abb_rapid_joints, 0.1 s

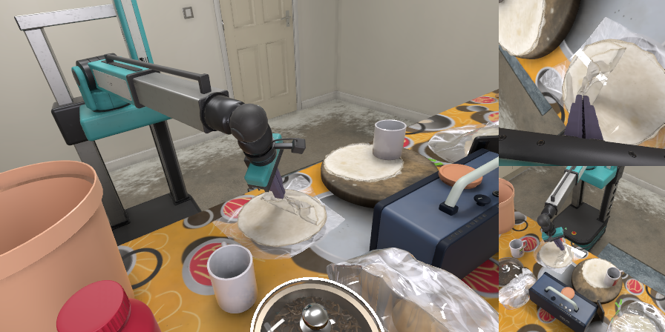R joints -14 88 308 23 -97 -21, 785 296 796, -25 34 -90, 54 -73 -43, 2. Torso joints 552. Camera 1330 -21 1246, -79 35 -50, 47 87 -12
MoveAbsJ [-14.2,87.7,308.3,23.5,-97.1,-21.1], vmax, fine, tool0;
g_MoveTo 1.5;
Set_torso [551.5];

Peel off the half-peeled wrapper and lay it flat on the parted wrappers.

MoveAbsJ [-12.8,87.9,300.9,25.1,-96.1,-17.9], vmax, fine, tool0;
g_MoveTo 0.0;
